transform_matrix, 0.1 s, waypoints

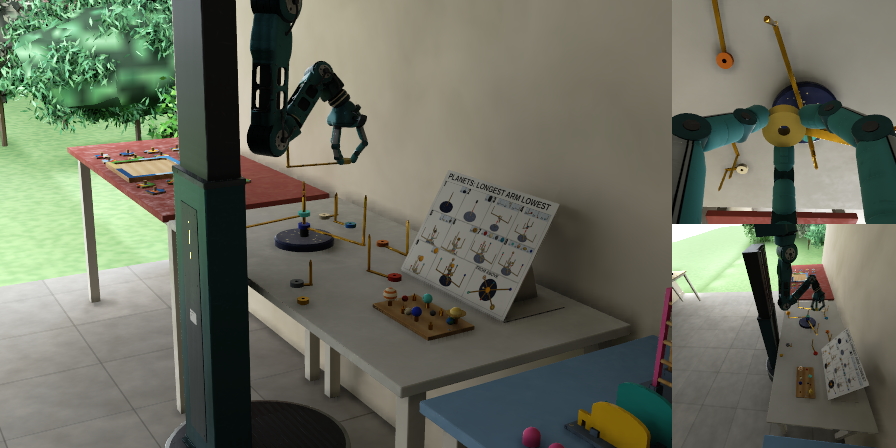R 306 44 278, 0 -1 -100, -88 47 -1, 28, tips 0 -22 151, 19 11 151, -19 11 151. Base. Camera -878 -1993 769, 47 84 -28, 87 -49 0
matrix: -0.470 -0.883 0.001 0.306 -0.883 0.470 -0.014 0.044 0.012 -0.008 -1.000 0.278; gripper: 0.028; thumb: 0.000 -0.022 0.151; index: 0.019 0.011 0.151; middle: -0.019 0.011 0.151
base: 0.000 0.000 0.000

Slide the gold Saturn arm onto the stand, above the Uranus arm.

matrix: -0.227 -0.974 0.001 0.282 -0.974 0.227 0.000 0.098 0.000 -0.001 -1.000 0.286; gripper: 0.014; thumb: 0.000 0.002 0.138; index: -0.013 -0.007 0.128; middle: 0.013 -0.007 0.128
base: 0.001 0.000 0.000
